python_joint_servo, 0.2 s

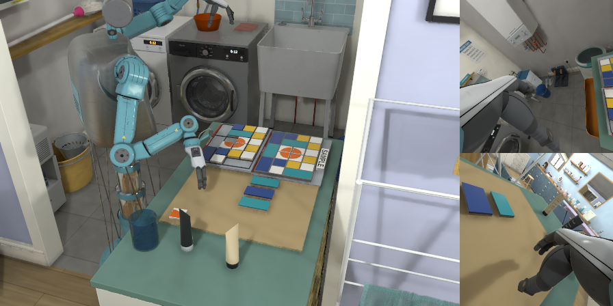R joints -24 14 24 134 -19 -111 80, 180 -484 63, 0 -4 -100, -24 -97 4, 71, tips 15 4 124, 22 89 126, 4 90 126. L joints 103 9 -55 72 55 -108 49, 538 62 497, 0 0 -100, -100 0 0, 96, tips 15 12 123, 21 -106 124, 4 -106 125. Torso joints 496. Base. Camera -360 -1849 1084, 38 77 -52, 89 -45 -1
right.servo_j([-0.423, 0.244, 0.422, 2.338, -0.323, -1.937, 1.396])
right.gripper.move(0.071)
right.move_thumb(0.015, 0.004, 0.124)
right.move_index(0.022, 0.089, 0.126)
right.move_middle(0.004, 0.090, 0.126)
left.servo_j([1.795, 0.163, -0.956, 1.263, 0.958, -1.889, 0.859])
left.gripper.move(0.096)
left.move_thumb(0.015, 0.012, 0.123)
left.move_index(0.021, -0.106, 0.124)
left.move_middle(0.004, -0.106, 0.125)
torso.move(0.496)
base.move(0.000, 0.000, 0.000)

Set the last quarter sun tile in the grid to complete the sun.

right.servo_j([-0.495, 0.215, 0.634, 2.307, -0.229, -1.909, 1.409])
right.move_index(0.022, 0.090, 0.125)
right.move_middle(0.004, 0.091, 0.125)
